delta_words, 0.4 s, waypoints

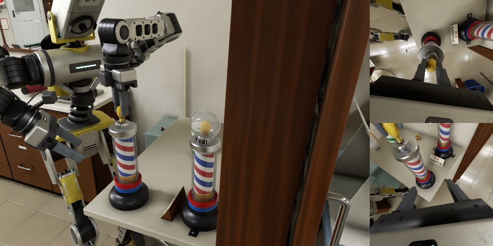R -277 362 627, 66 71 25, 37 -1 -93, 76. L -176 292 724, 0 100 -1, 66 0 -76, 25. Base. Camera 1399, 0 42 91, 100 0 0

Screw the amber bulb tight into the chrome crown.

R right 0 L down 5 tipaway 0 close 4 B500500500
